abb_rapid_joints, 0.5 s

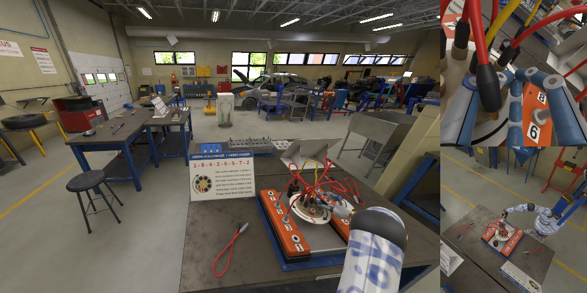R joints 23 57 -22 78 102 80 -40, 696 -185 161, 76 59 -28, 62 -79 1, 2, tips 0 -9 145, 10 5 146, -3 6 143. Torso joints 558. Base. Camera 28 173 752, 86 22 -46, 25 -97 0
MoveAbsJ [23.1,56.7,-22.4,78.3,102.0,80.0,-39.6], vmax, fine, tool0;
g_MoveTo 2.3;
Set_thumb [0.0,-8.9,145.2];
Set_index [10.3,4.8,145.6];
Set_middle [-3.2,6.4,142.7];
Set_torso [557.9];
Set_base [0.0,0.0,0.0];

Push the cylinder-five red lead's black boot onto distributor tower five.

MoveAbsJ [23.3,55.7,-22.6,79.4,101.5,80.5,-39.5], vmax, fine, tool0;
g_MoveTo 36.9;
Set_thumb [0.0,-25.6,146.3];
Set_index [22.9,12.8,147.0];
Set_middle [-31.6,16.3,148.0];
